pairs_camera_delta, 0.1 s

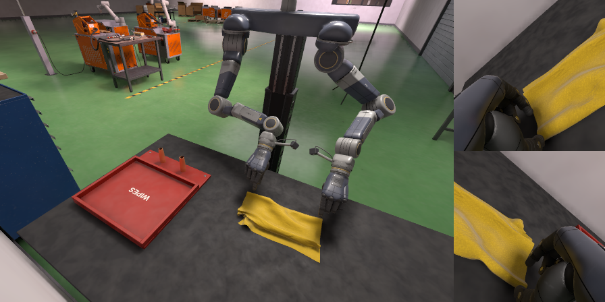R 119 131 828, -12 89 44, -47 34 -81, 17, tips 15 24 124, 15 70 126, 6 43 74, -10 40 66, -22 39 60. L 331 207 736, -12 89 44, 47 -34 81, 17, tips 15 -24 124, 15 -70 125, 6 -43 74, -10 -40 66, -21 -39 60. Base. Camera 654, 3 -80 -59

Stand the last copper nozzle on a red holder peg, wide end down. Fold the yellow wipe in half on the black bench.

R: position x=-5 y=+5 z=-7 rotation rx=+1.7 ry=+0.5 rz=-0.5 grip=-1 thumb thumb_x=+0 thumb_y=+0 thumb_z=+0 index index_x=+0 index_y=+0 index_z=-1 middle middle_x=+0 middle_y=+0 middle_z=+0 ring ring_x=+0 ring_y=+0 ring_z=-1 little little_x=+0 little_y=+0 little_z=+0 | L: position x=-3 y=+5 z=-5 rotation rx=+1.7 ry=+0.5 rz=-0.5 thumb thumb_x=+0 thumb_y=+0 thumb_z=+0 index index_x=+0 index_y=+1 index_z=+0 middle middle_x=+0 middle_y=+0 middle_z=+0 little little_x=-1 little_y=+0 little_z=+0
